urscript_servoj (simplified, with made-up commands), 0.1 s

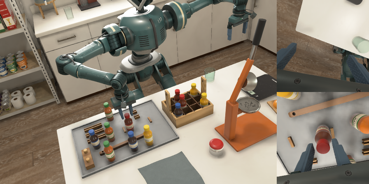R joints 107 75 -115 113 -89 80 46, 395 -362 872, 0 0 -100, -15 -99 0, 39. L joints 5 96 10 111 101 -101 23, 345 443 999, 0 0 -100, 0 -100 0, 110. Torso joints 333. Base. Camera 1293 -668 1720, -73 32 -61, 50 85 -15
right: servoj([1.8750, 1.3072, -2.0150, 1.9709, -1.5607, 1.4011, 0.7960])
right: rq_move(165)
left: servoj([0.0875, 1.6689, 0.1667, 1.9414, 1.7573, -1.7705, 0.3931])
left: rq_move(0)
set_torso([0.333])
set_base([0.000, 0.000, 0.0000])

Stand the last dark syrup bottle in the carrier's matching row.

right: servoj([1.8749, 1.3071, -2.0148, 1.9710, -1.5607, 1.4012, 0.8049])
right: rq_move(255)
set_base([0.000, 0.000, -0.0001])
